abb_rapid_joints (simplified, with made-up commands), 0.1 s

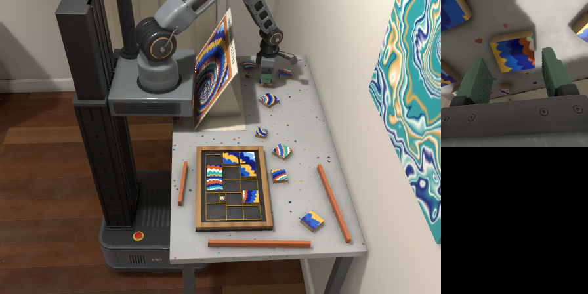R joints -26 49 103 0 29 34, 464 199 865, -1 0 -100, -15 -99 0, 64. Torso joints 587. Base. Camera 262 -1329 2007, 1 70 -71, 100 0 1
MoveAbsJ [-26.1,48.6,102.7,0.5,28.9,34.3], v10, fine, tool0;
g_MoveTo 64.5;
Set_torso [586.9];
Set_base [0.0,0.0,0.0];

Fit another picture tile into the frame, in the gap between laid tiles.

MoveAbsJ [-26.1,51.5,101.7,0.5,27.0,34.2], v150, fine, tool0;
Set_base [0.2,0.0,0.0];
